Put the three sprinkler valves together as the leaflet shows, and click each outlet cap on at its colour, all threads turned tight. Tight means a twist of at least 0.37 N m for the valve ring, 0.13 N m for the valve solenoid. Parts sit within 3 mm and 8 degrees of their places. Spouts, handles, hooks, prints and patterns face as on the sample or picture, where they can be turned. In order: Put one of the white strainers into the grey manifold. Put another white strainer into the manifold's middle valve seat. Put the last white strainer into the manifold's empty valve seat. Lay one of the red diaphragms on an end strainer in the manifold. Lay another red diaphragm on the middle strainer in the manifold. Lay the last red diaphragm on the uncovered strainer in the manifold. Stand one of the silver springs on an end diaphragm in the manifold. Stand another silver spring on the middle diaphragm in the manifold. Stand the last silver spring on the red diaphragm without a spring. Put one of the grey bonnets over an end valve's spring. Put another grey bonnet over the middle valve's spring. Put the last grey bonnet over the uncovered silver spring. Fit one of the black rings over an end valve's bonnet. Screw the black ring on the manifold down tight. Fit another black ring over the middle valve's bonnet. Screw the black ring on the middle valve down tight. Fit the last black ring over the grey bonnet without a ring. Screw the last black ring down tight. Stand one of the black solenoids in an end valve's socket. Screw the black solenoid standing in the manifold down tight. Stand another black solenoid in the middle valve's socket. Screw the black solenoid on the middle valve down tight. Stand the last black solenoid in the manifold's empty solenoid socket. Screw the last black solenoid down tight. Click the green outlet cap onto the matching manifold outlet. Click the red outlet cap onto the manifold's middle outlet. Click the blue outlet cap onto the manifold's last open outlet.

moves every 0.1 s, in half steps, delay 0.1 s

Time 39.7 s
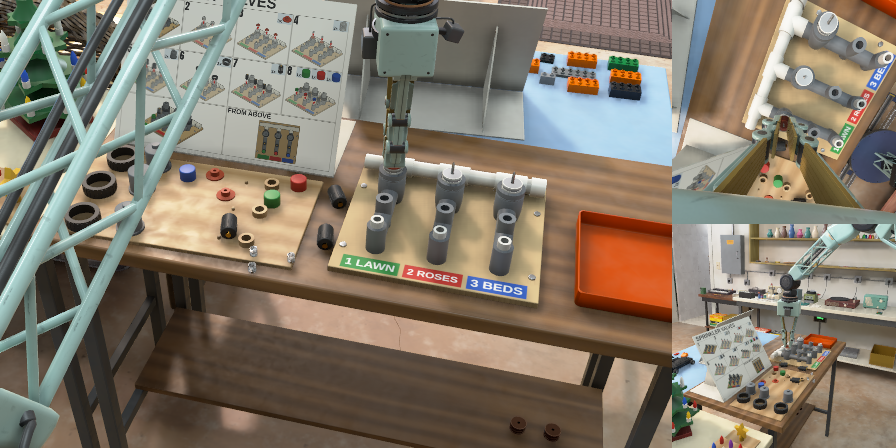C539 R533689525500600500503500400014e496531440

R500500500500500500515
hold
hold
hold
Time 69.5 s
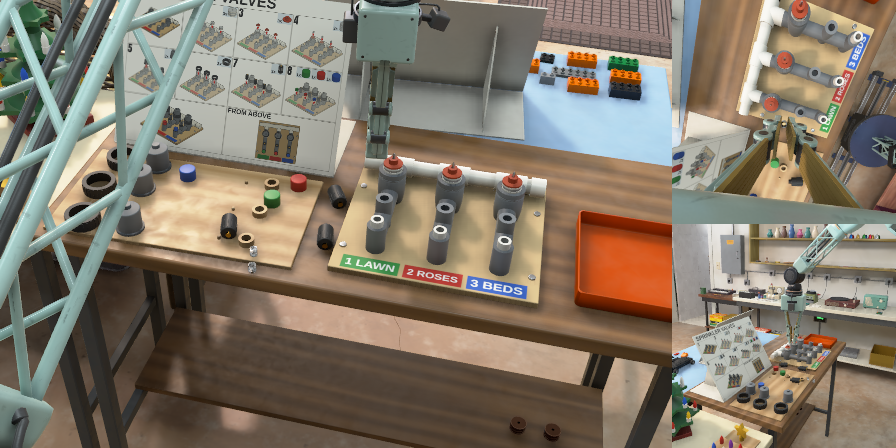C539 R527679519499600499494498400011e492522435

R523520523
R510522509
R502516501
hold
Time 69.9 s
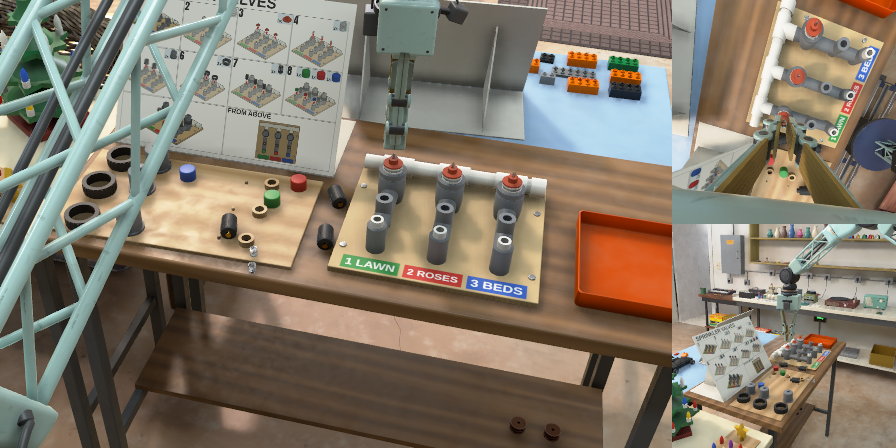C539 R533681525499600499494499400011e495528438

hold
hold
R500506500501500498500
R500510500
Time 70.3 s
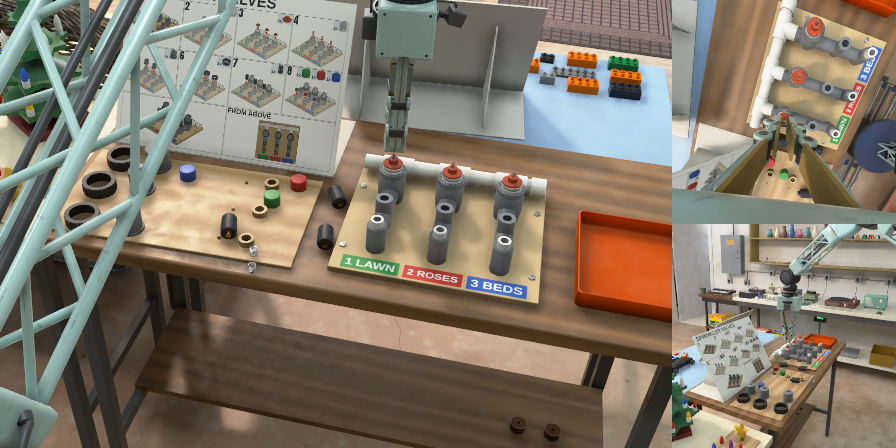C539 R533682525500600500494500400011e495528438

R500516500
R500516500
R500516500
R500512500
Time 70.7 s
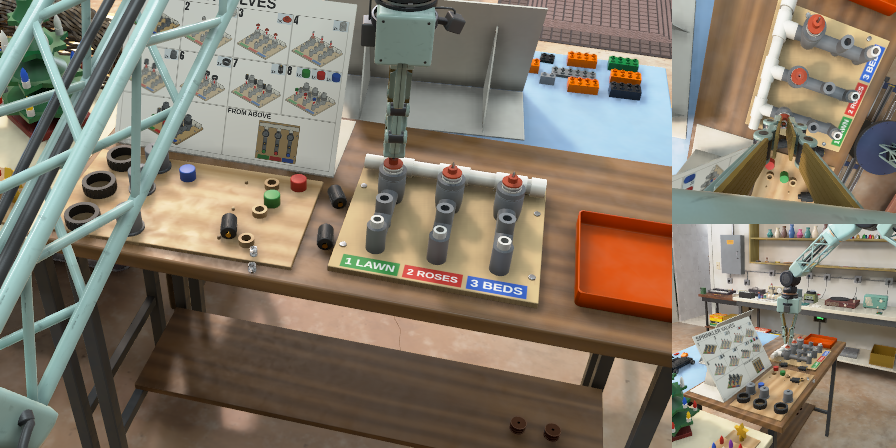C539 R533685525500600500494500400011e495529439

hold
R500502500
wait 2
R500502500500500500515
hold
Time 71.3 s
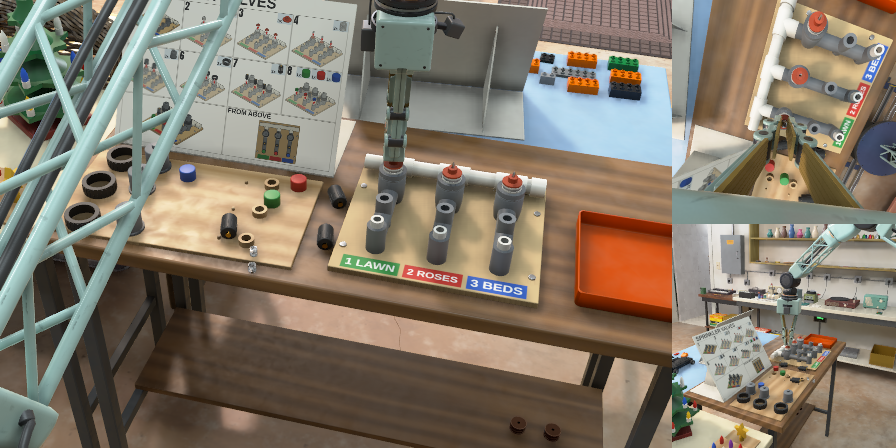C539 R533687525500600500494500400011e495530439

hold
hold
hold
hold
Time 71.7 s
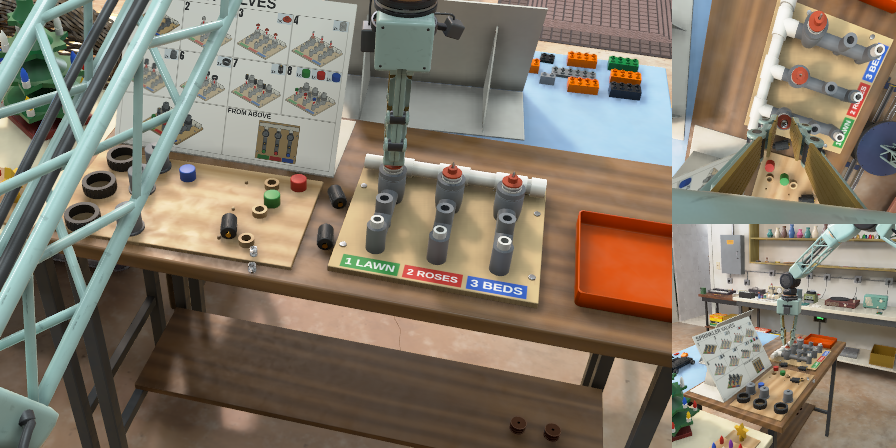C539 R533687525500600500494500400026e496530439

R500494500
R500486500
R497472498500502500500
R492458494500508500500
R477458484500516500500
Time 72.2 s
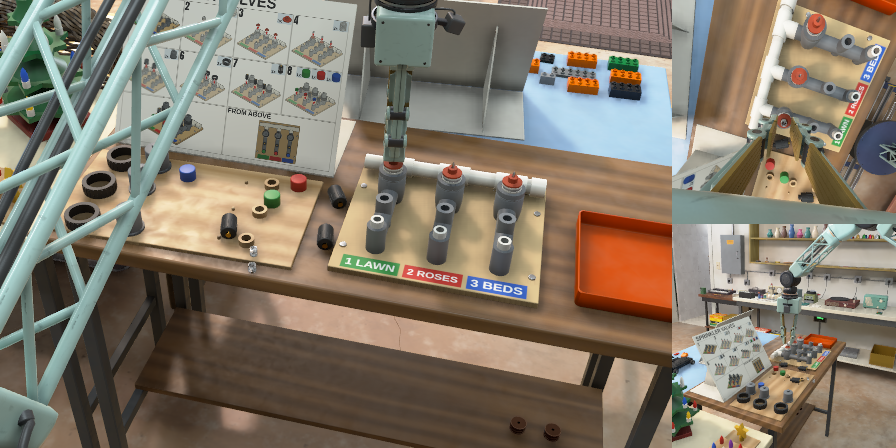C539 R532684525500600500493500400026e495528438

R457478471500524500500
R438502460499532502500
R423516450499540502500
R418522447499546502500
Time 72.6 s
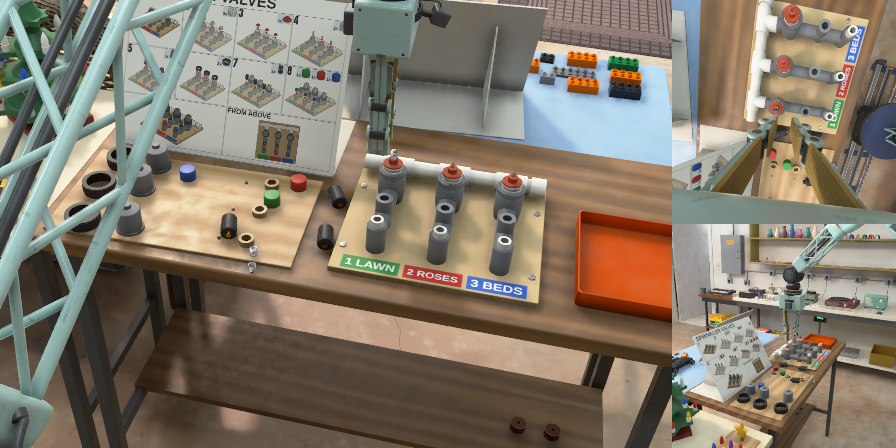C539 R524679519500600501477501403026e490520434

R417524444499546502500
R420524446497546501500
R422526447496546502500
R421526449498546503500
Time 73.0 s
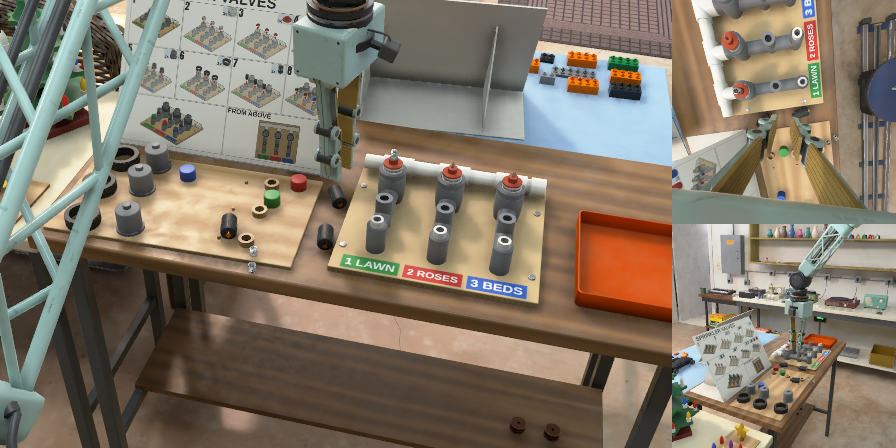C539 R507684508501600501446502416026e481512432

R422526447498546503500
R420528446499544502500
R421532449499542502500
R429532455498536503500
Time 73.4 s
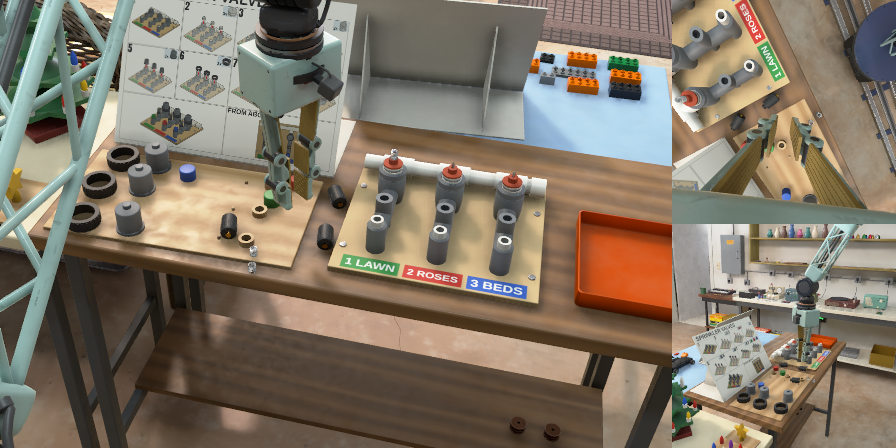C539 R491690497501600501421502438026e473508431

R447532464498526503500
R465532477496514502500
R482526488
R493516496
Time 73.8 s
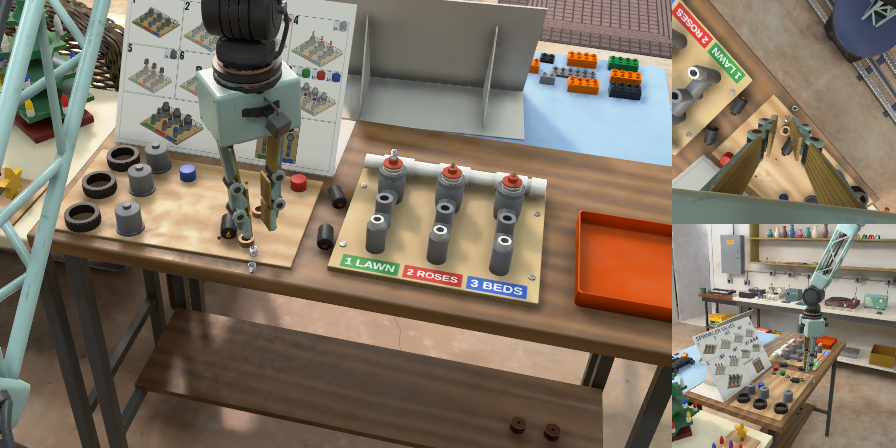C539 R479697489501600501411501455026e466509433

R498508499
hold
R500500500
hold
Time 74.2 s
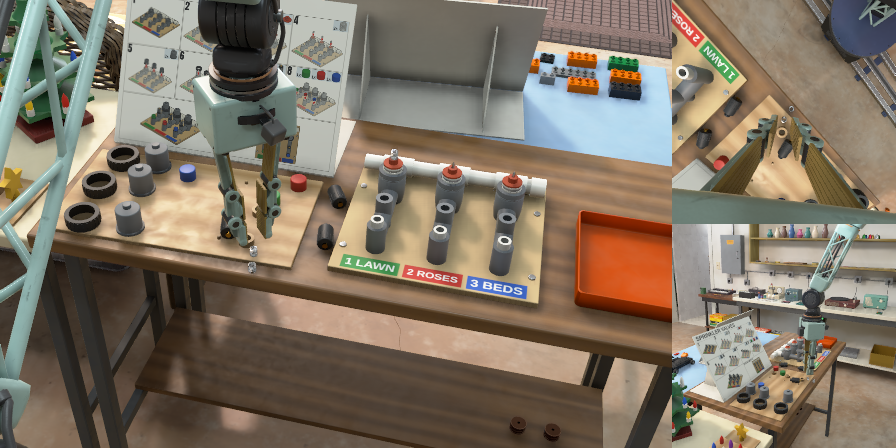C539 R478699489501600500411500455026e466510434

R500506500
R500516500
R500528500
R502536501
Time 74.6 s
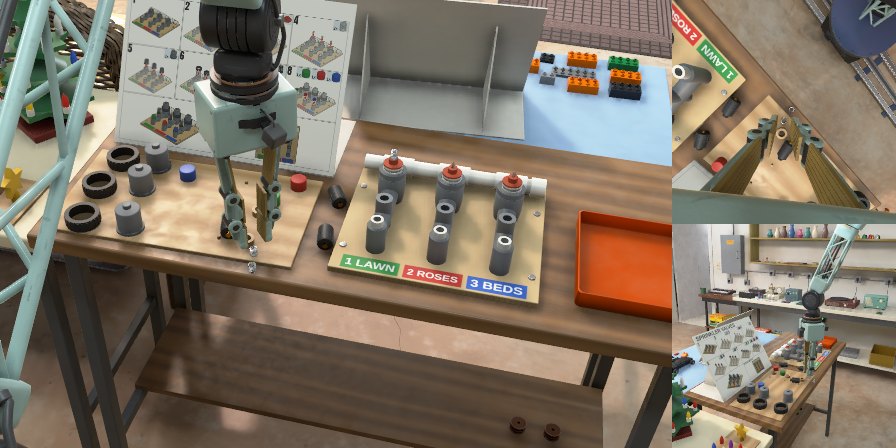C539 R478701489500600499411500455026e466512435

R502534501
R500526500
R498512499
R500504500
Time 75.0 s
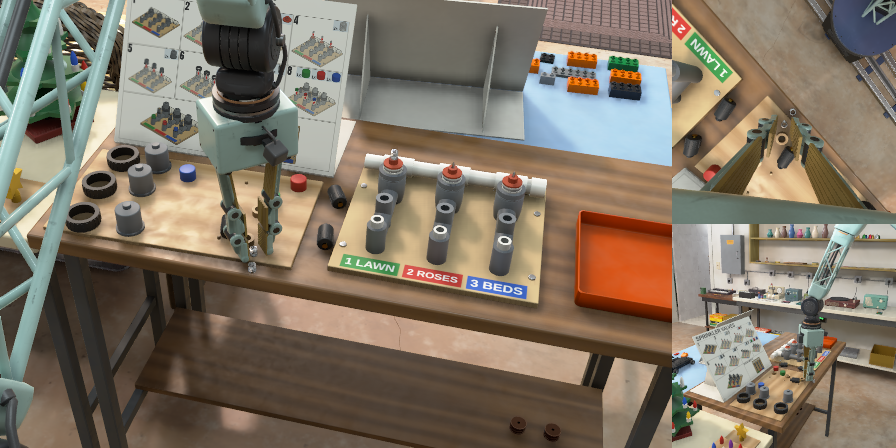C539 R478707489500600499411500455026e467516439

R500502500
hold
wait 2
R500500500502500501483
hold
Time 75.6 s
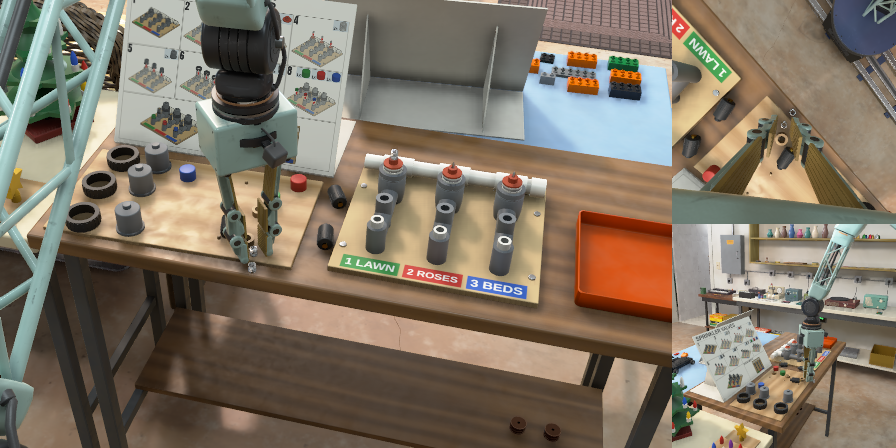C539 R478708489500600500411500455026e467517439

hold
hold
hold
hold
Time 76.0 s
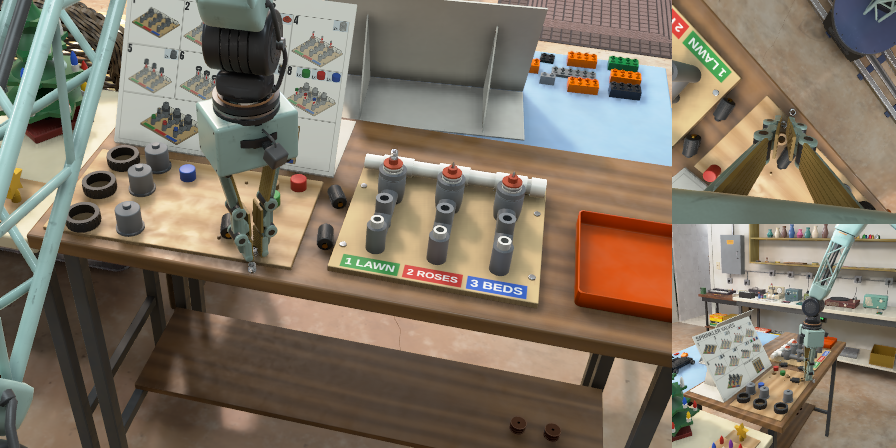C539 R478708489500600500411500455011e468517439

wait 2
R500486500
R503472502
R525454510
R550448519
R575452529
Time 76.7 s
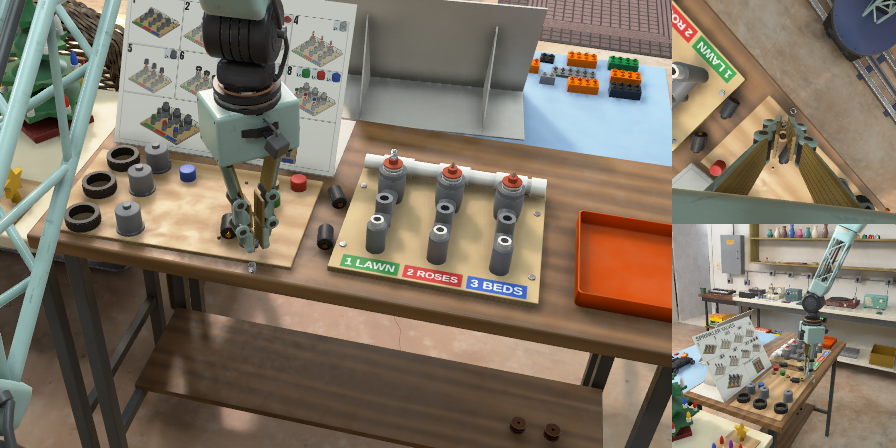C539 R480702489500600501411501455011e468513436

R592460535
R603468540
R606472540
R603472540
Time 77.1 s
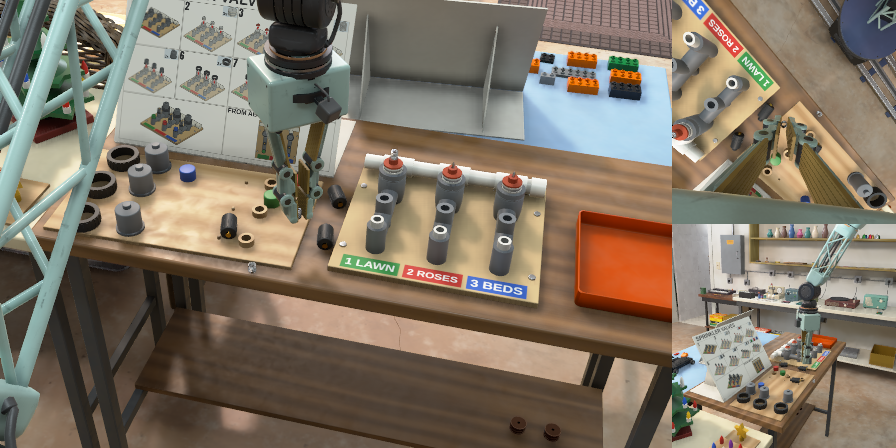C539 R498693496499600500411499455011e478512432

R603474540
R605472542
R603474540
R603474540
